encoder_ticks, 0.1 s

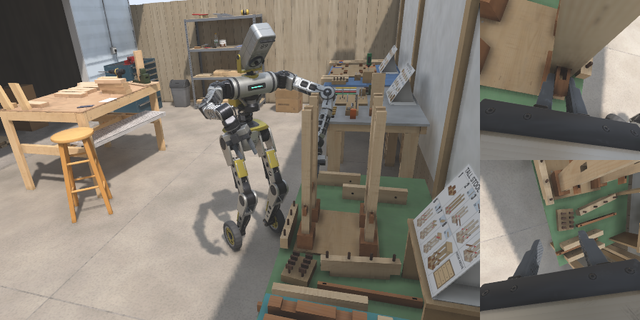R joints 83 36 -56 35 -97 91 -140, 623 -361 543, 21 35 -91, 65 65 40, 59. L joints 75 33 -135 86 154 13 -64, 478 127 232, 46 -48 -75, -72 -69 0, 19. Torso joints 398. Base. Camera 1822 -1001 1107, -82 41 -40, 47 88 -7
2995,2461,1414,2444,946,3087,458,59,2900,2425,513,3024,3796,2197,1322,19,398,0,0,2048

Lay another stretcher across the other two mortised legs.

2995,2461,1414,2444,946,3087,458,59,2889,2432,527,3023,3783,2198,1322,33,398,0,0,2048
